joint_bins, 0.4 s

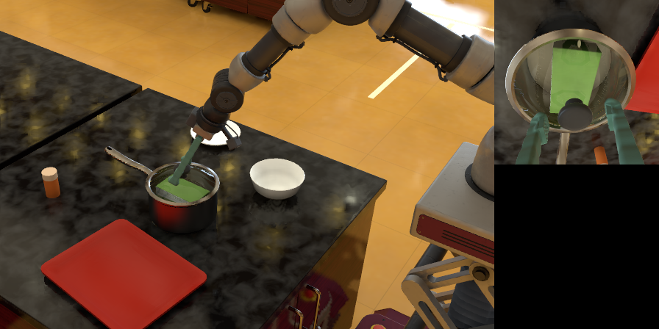R joints -17 58 3 84 -14 12 12, 714 232 138, 42 14 -90, -33 95 -1, 72. Torso joints 224. Camera -87 1182 1023, 44 -69 -57, -83 -56 3

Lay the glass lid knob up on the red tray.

128 128 128 128 128 129 128 85 128
